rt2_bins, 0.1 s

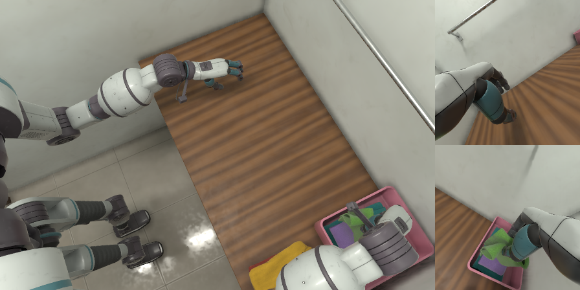R 813 -386 261, -5 0 -100, 100 0 -5, 7, tips 19 39 154, 26 66 153, 5 67 153. L 692 256 143, 48 -7 -87, -87 11 -49, 60, tips 21 -18 153, 30 -98 155, 6 -98 154. Base. Camera 396 -269 1148, 14 30 -94, 90 -43 0

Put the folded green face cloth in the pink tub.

0 128 122 126 128 132 128 254 128 128 128 128 128 128 128 128 128 128 128 128 128 128 128 126 128 128 128 128 128 128 128 128 128 128 128 128
